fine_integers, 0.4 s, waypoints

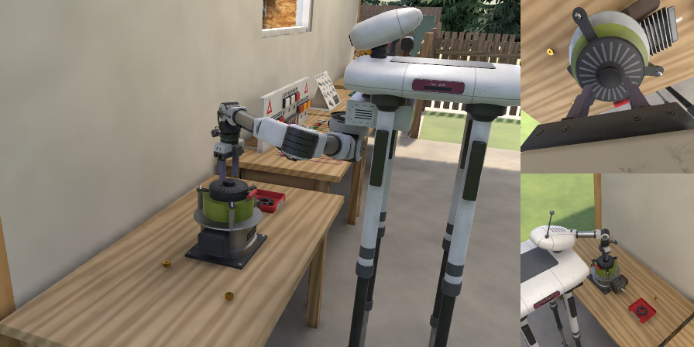R 620 143 289, 1 0 -100, -27 -96 -1, 56. Base. Camera -17 1576 850, 32 -89 -33, -94 -35 3
62005,14326,28862,-31070,4229,-114,5618,0,0,0

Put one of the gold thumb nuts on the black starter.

57629,23323,30382,-31081,4227,-101,4018,0,1,0
